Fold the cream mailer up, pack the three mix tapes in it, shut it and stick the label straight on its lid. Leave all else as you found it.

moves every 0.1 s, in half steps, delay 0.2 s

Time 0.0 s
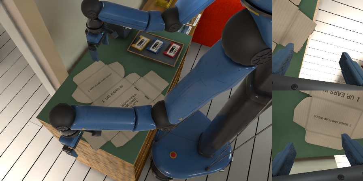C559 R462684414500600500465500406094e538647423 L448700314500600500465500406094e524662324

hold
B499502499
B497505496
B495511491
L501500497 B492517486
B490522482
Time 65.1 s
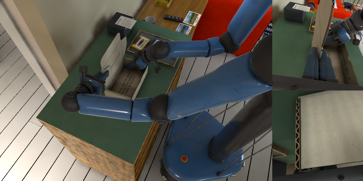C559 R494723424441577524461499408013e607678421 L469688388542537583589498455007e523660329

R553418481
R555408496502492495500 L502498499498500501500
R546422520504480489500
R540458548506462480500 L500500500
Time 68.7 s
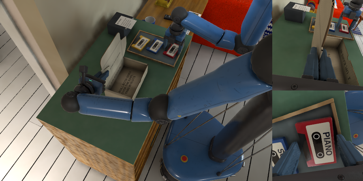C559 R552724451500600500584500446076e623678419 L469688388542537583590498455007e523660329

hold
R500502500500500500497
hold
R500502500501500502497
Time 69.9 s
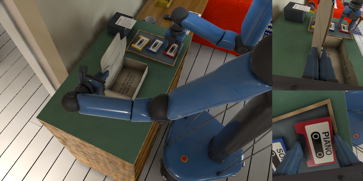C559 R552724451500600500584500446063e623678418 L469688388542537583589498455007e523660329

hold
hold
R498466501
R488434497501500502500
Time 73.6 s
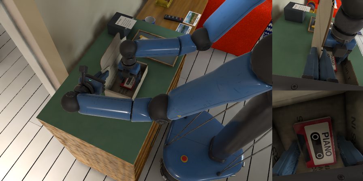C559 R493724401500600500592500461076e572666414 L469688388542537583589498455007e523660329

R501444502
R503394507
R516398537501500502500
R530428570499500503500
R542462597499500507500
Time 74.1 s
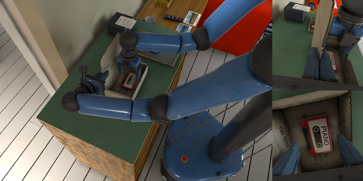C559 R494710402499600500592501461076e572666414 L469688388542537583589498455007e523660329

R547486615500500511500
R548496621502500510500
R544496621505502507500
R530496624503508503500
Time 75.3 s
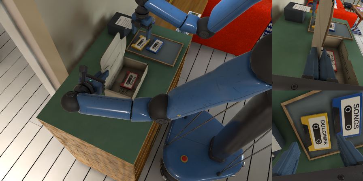C559 R509711465500600499583500444076e582670436 L469688389542537583589498455007e523660329

hold
R498530501
R497560503
R499560503
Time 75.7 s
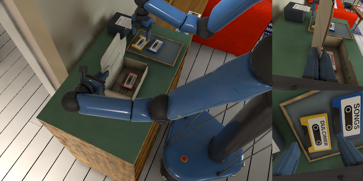C559 R509711465500600500583500444076e581670436 L469688388542537583590498455007e523660329

R500546500
R500526500
R500508500
hold
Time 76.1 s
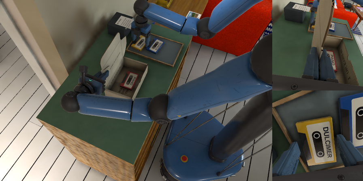C559 R509724465500600500583500444076e582670436 L469688388542537583589498455007e523660329

R502502499500500500497
hold
hold
R502502499499500498497
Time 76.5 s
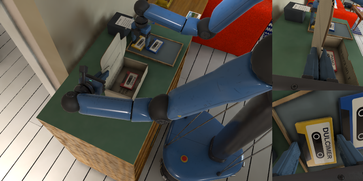C559 R508724465499600500583501444076e583670435 L469688388542537583589498455007e523660329

hold
R502502499499500498497
hold
R502502499499500498497
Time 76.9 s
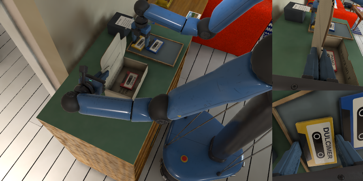C559 R508724465499600500583501444068e583671435 L469688388542537583589498455007e523660329

hold
R502502499499500498497
hold
R502502499499500498497
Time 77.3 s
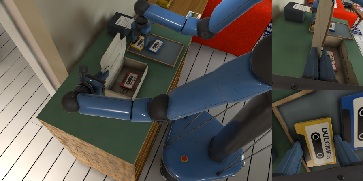C559 R508724465499600500583501444064e583671435 L469688388542537583589498455007e523660329

hold
R502502499499500498497
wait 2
R502468499
R502430499
R500404500502496504500
R501404493504490509500
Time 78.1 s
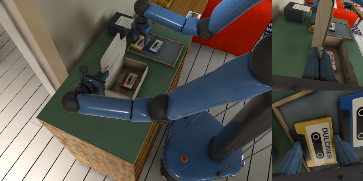C559 R509721465500600500583500444063e582670435 L469688388542537583589498455007e523660329

R505436456502486510500
R509476415502484510500
R509500394502484506500
R503508387500486500500
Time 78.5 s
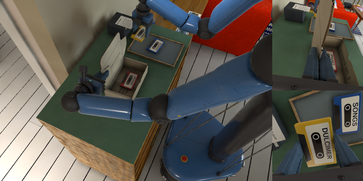C559 R509703461494600502586506449063e583671434 L469688389542537583589498455007e523660329

R486510388497490497500
R471508393496494495500
R461506395496496491500
R455504395498498490500
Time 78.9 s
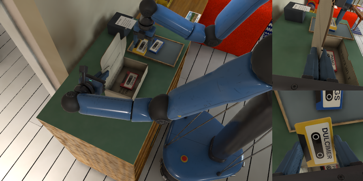C559 R509704437492600502591508458063e587673426 L469688388542537583590498456007e523660329

R455504395499498492500
R458504398498498494500
R464502417499498498500
R475502443
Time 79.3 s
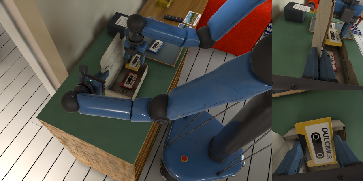C559 R499705414499600500592501460063e577669419 L469688389542537583589498455007e523660329

R487500471
hold
hold
hold
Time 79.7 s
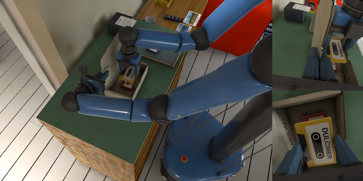C559 R494706400500600500592500461063e570665414 L469688388542537583590498455007e523660329

hold
hold
R501524502
R501548502
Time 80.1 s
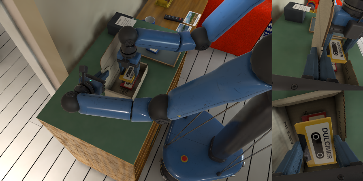C559 R493706401500600500592500461063e570665414 L469688388542537583589498455007e523660329

R501556502
R499552503
R501542502
R501530502500500500513
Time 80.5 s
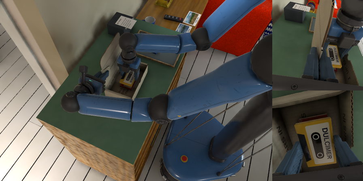C559 R493716401500600500592500461063e572666414 L469688388542537583589498455007e523660329

R500514500
hold
hold
R500500500
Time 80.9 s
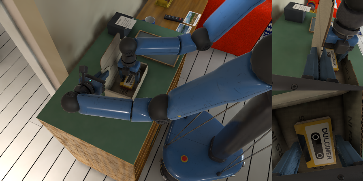C559 R493721401500600500592500461076e572666414 L469688388542537583590498455007e523660329

hold
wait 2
R501448502
R504402509
R517412540499500503500
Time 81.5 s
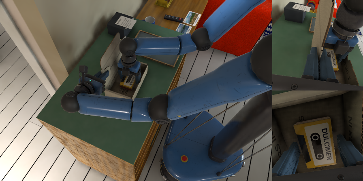C559 R494720401500600500592500461076e572666414 L469688388542537583589498455007e523660329

R532442573500500504500
R542472597501500506500
R547490608500500509500
R550500609501500508500
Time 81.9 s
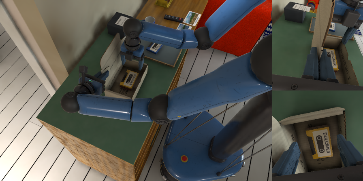C559 R498703412497600500592503461076e575668418 L469688388542537583590498455007e523660329

R552504606502502506500
R562512597503508501500
R570520592504514498500
R577526587502518495500
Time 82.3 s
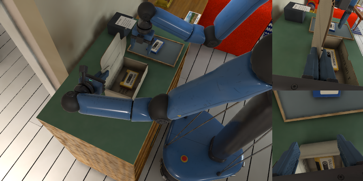C559 R509704436491600500591508460076e587673425 L469688389542537583589498455007e523660329

R576526580499518494500
R561522565499514494500
R544516546500510496500
R524510525
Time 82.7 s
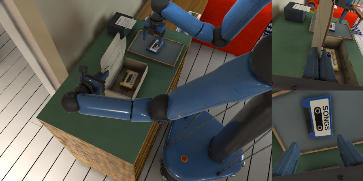C559 R525709454494600501586505449076e599676428 L469688388542537583590498455007e523660329

R508502508501502497500
hold
hold
R500500500
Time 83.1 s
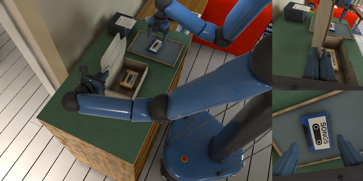C559 R530711459496600501584503446076e602677428 L469688388542537583589498455007e523660329

hold
R499516503499500498500
R497544503498500494500
R497560503498500494500
R499556503
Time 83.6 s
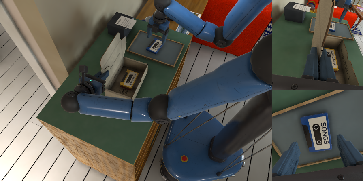C559 R529712459497600501584503446076e601677428 L469688388542537583590498455007e523660329

R503538501
R502516499
hold
hold
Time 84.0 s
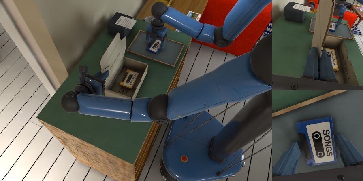C559 R529724460500600500584500446076e602677428 L469688388542537583589498455007e523660329

R500498500500500500497
hold
hold
R500500500500500500497
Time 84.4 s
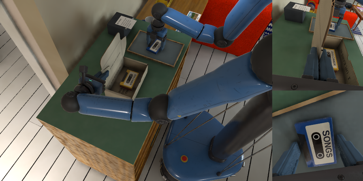C559 R529724459500600500584500446075e602677428 L469688388542537583590498455007e523660329

hold
R500500500500500500497
hold
R500498500500500500497
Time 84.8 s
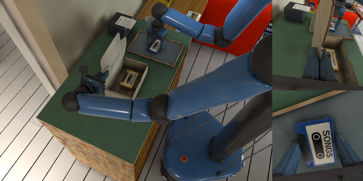C559 R529724459500600500584500446067e602677428 L469688388542537583589498455007e523660329

hold
R500500500500498500497
hold
R502500499500500500497
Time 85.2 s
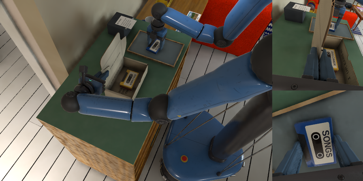C559 R529724460500600500584500446064e602677428 L469688388542537583589498455007e523660329

hold
R500500500500500500497
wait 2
R499464498
R492430492
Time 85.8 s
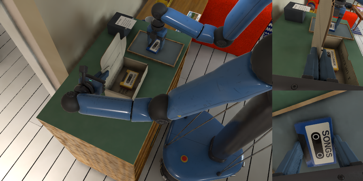C559 R529724459500600500584500446063e602677428 L469688388542537583590498455007e523660329

R469428468502494506500
R444444441504486509500
R430456424502484510500
R427464416501484506500
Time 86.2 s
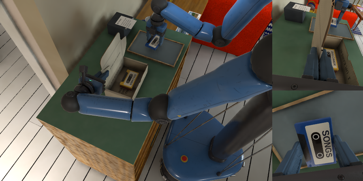C559 R526713456498600501585502448063e599676428 L469688389542537583589498455007e523660329

R432478409499488503500
R442490401497492499500
R450498395498496494500
R454502394497498493500
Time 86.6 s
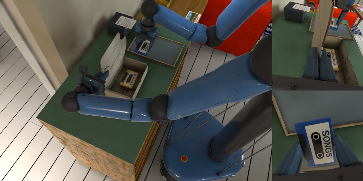C559 R510705438493600501591507458063e589674426 L469688388542537583589498455007e523660329

R454504394497498493500
R455504395499498494500
R463504416
R475502441
